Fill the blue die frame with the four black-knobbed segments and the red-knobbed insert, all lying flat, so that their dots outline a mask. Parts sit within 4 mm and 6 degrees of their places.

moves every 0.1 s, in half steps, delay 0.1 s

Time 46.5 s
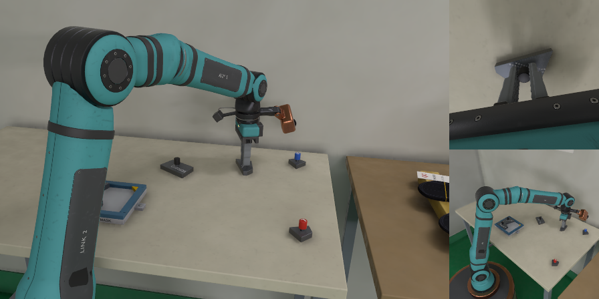C523 R512631533500600500483500599017

R473440486500488500500
R449418471500476500500
R412414451500460500500
R387426434500448500500
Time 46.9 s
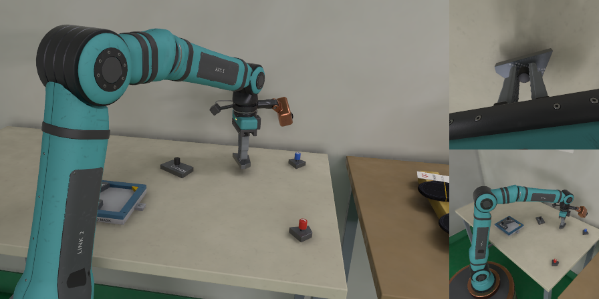C523 R507621530500600500474500596017

R366454422500438500500
R359476418500434500500
R357492417500432500500
R357496417500432500500
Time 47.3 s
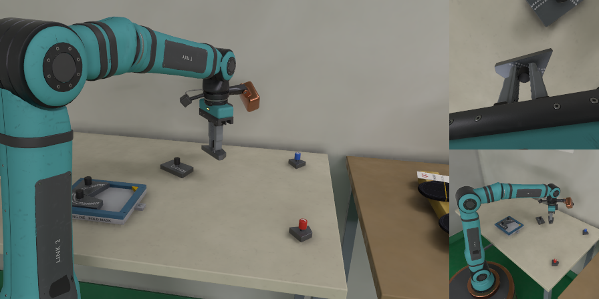C523 R484613517501600500440500580017

R357496417499432503500
R357496417499432503500
R357500417499432503500
R359506417501434502500
